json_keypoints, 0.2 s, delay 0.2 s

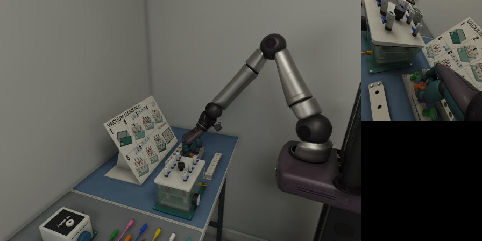R 525 61 65, 0 0 -100, 69 73 0, 6, tips 15 31 125, 16 61 126, 6 43 74, -10 40 66, -21 39 60. Base. Camera 112 912 643, 44 -81 -39, -88 -48 -1
{"arm": {"points": [524.7, 61.2, 185.3, 515.8, 51.9, 65.3, 533.5, 70.8, 65.3], "thumb": [15.3, 31.3, 124.5], "index": [15.9, 61.3, 125.7], "middle": [6.5, 43.1, 73.8], "ring": [-9.8, 40.1, 65.9], "little": [-21.4, 38.7, 59.6]}, "base": [0.0, 0.0, 0.000]}

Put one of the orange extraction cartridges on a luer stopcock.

{"arm": {"points": [524.8, 60.8, 192.5, 517.9, 53.7, 72.5, 531.7, 68.2, 72.5], "thumb": [17.3, 49.8, 118.9], "index": [18.9, 42.6, 119.3], "middle": [6.5, 43.1, 71.8], "ring": [-9.8, 40.1, 63.9], "little": [-21.4, 39.7, 57.6]}, "base": [-0.1, 0.0, 0.000]}
